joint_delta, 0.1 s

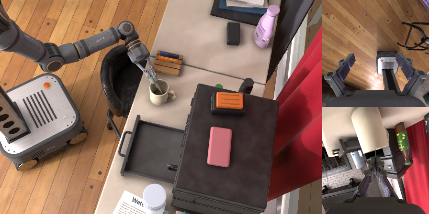R joints 18 3 69 -68 -87 -68, 520 -459 129, 2 -94 -33, 94 -10 33, 1. L joints 49 0 49 0 -97 0, 641 217 129, 0 0 -100, 0 -100 0, 106. Torso joints 738. Camera 122 -1111 1499, 24 35 -91, 85 -52 2

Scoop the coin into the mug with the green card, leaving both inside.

R507502493508499476499 L500500499500500500500
